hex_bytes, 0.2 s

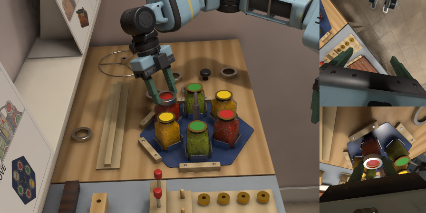R -32 706 1076, 27 93 -26, 69 0 72, 53. L 303 553 695, 0 100 0, 67 0 -74, 110. Base. Camera 805, -4 57 82, 100 6 0

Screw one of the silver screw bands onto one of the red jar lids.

8098168029E67FECB69A1800800800800800800000800800800
